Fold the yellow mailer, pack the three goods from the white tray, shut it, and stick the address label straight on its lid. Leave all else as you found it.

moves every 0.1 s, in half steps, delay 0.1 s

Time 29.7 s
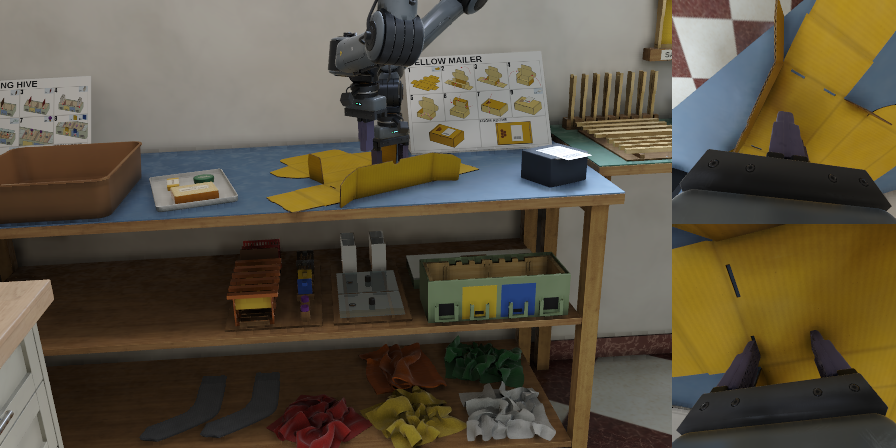C520 R530633704500600500414500449072e586519731 L513607664499600503421497561000e526531578

L491510420506464502500
L490510421507466504500
L490510424507466501500
L490510431507468501500
L495506456504480501500
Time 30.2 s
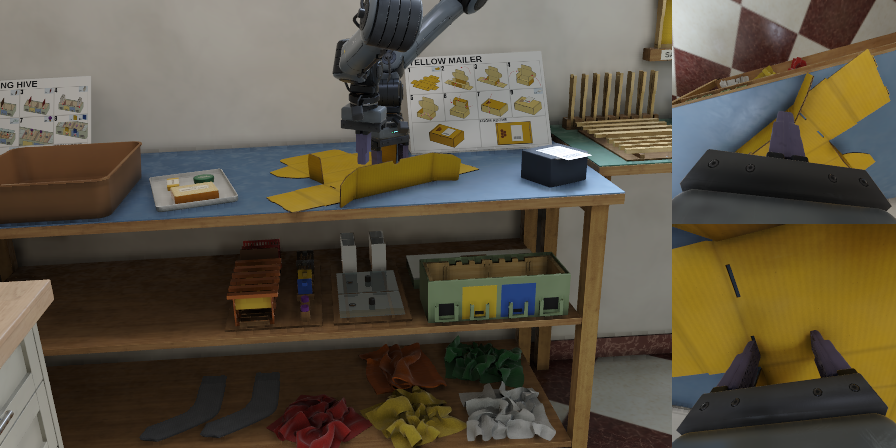C520 R530633704500600500414500449072e586519731 L510610643496600509405493530000e523519555

L498502480
L500500497500498500500
L498500499
hold
hold
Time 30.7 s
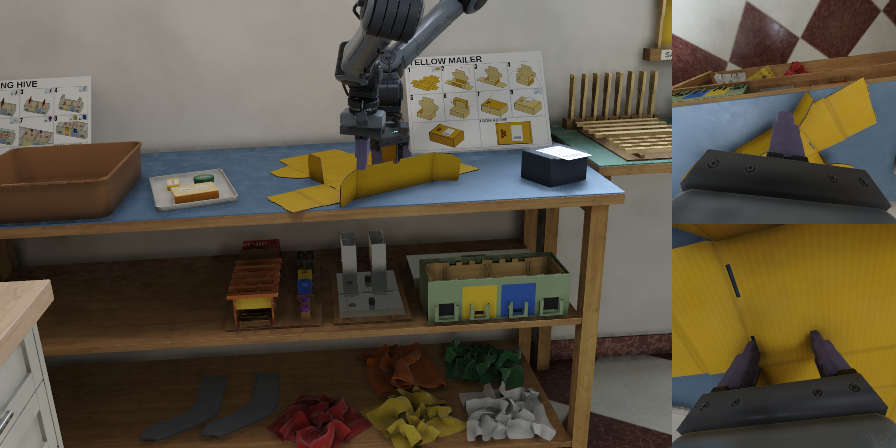C520 R530633704500600500414500449072e586519731 L510610639495599510403492524000e523518553

L493534496502486501500
L485566496503472500500
L483576496504466498500
L478570498505466497500
L465548507507466498500
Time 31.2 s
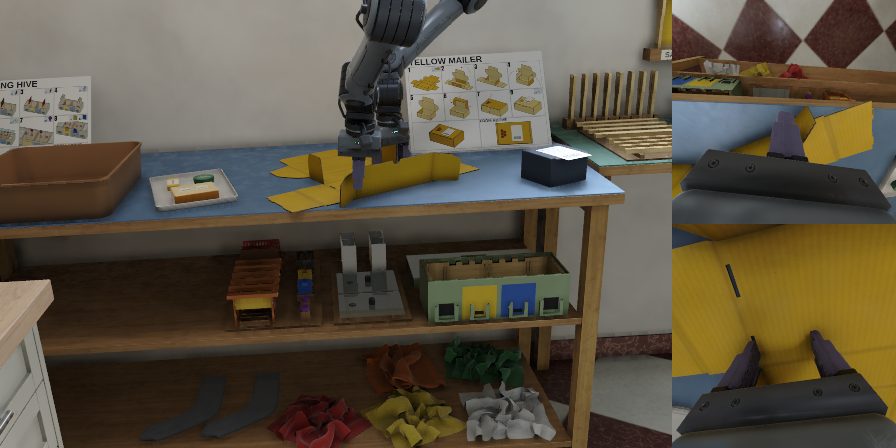C520 R530633704500600500414500449072e586519731 L506626638494599511400493500000e525522558

L449524520507466498500
L445510532506470492500
L451502540507474485500
L466498537506480484500
L481498529503486484500
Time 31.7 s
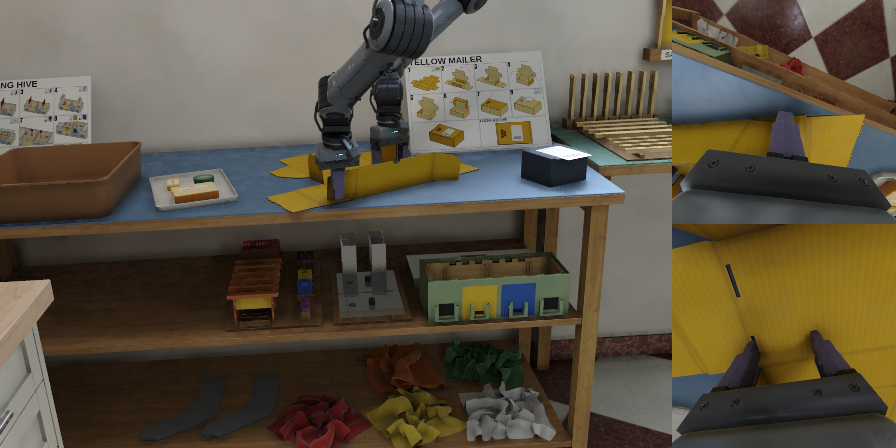C520 R530633704500600500414500449072e586519731 L494629647499599516404504473000e528528571

L489500525503490484500
L491500529500490484500
L500500544495486481500
L514500561491482477500
L530500561485484480500
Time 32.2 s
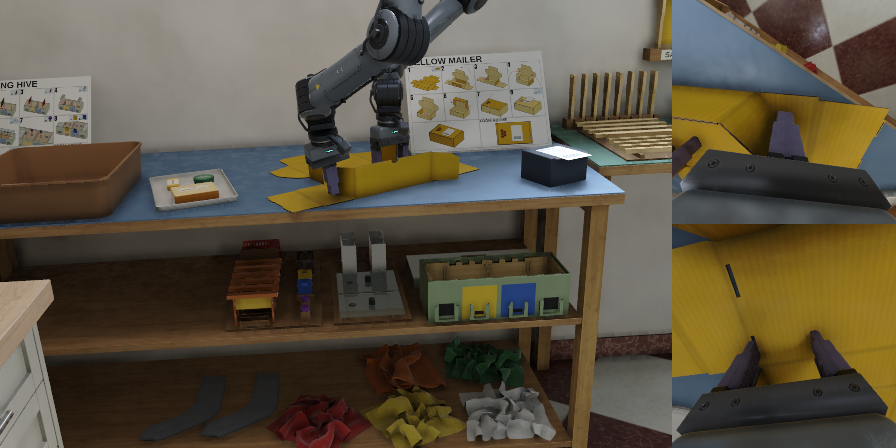C520 R530633704500600500414500449072e586519731 L494629658515598515410520460000e527533588

L541502550479486488500
L544506532478490495500
L543508517479494500500
L543510507481498505500
L546510502482500509500
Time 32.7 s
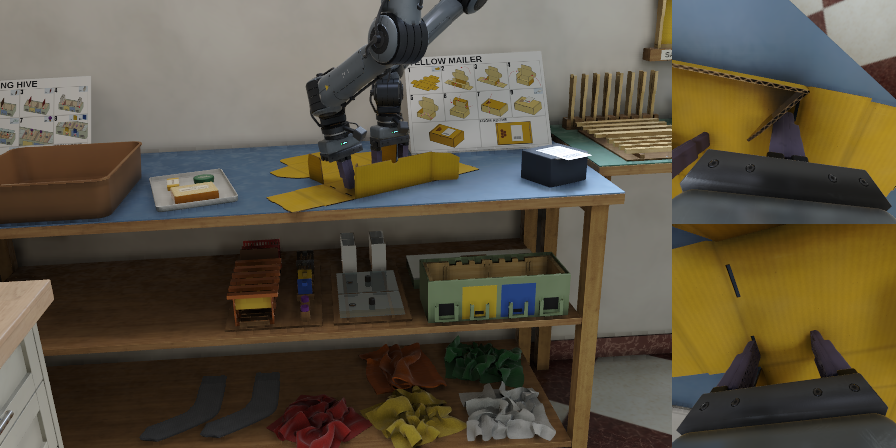C520 R530633704500600500414500449072e586519731 L505631667518598497415514450000e529535600

L543510489485500511500
L535508483488500511500
L520504488
hold
hold
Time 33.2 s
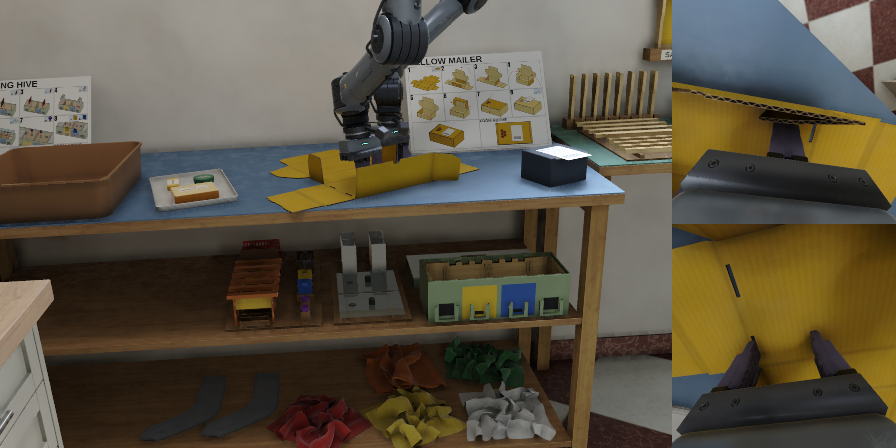C520 R530633704500600500414500449072e586519731 L513632665511599489414504449000e529535597

L495500503502500501500
L476494538508500509500
L452486570514500514500
L432480563514500514500
L421480533511500512500
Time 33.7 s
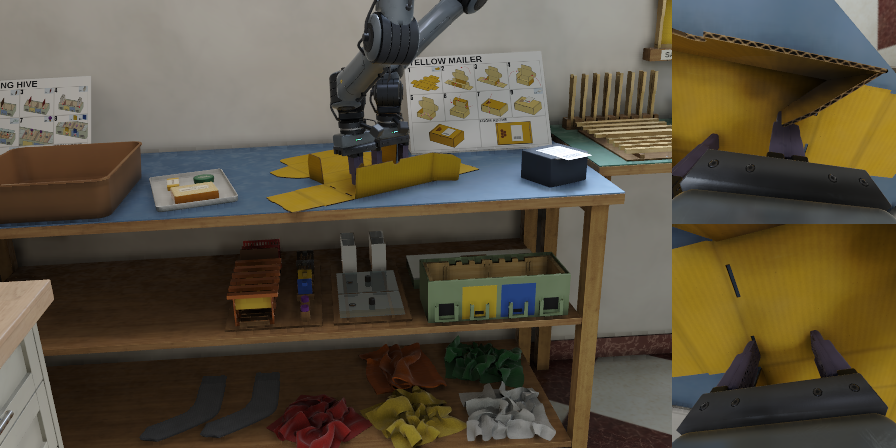C520 R530633704500600500414500449072e586519731 L504629676503600497414501449000e523534601

L416480492508500506500
L414482462
L417490444
L419494440
L419500438
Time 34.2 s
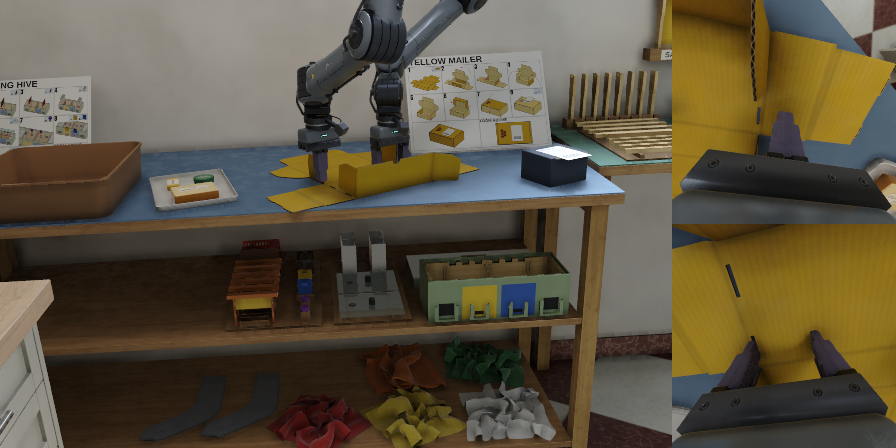C520 R530633704500600500414500449072e586519731 L480625667500600500414500449000e518533597

L419502438
L419502438
L422506437
L434518445
L448528459
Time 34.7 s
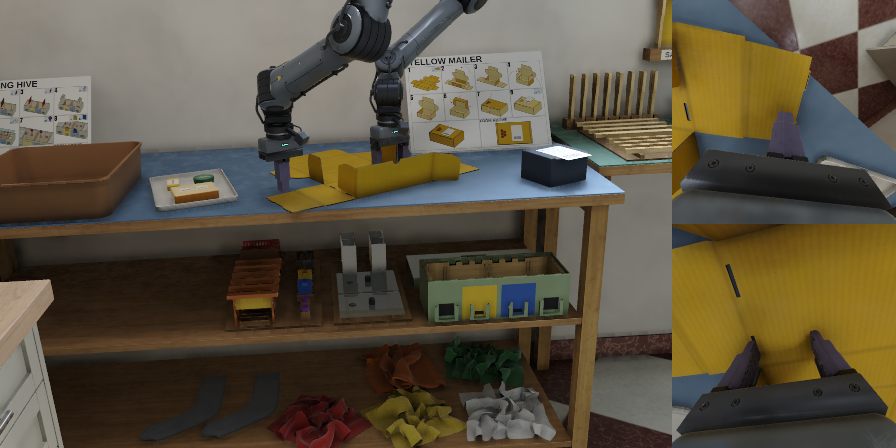C520 R530633704500600500414500449072e586519731 L459628651500600500414500449000e509530594

L468522476
L486510488
L497504495
hold
hold
L504512501
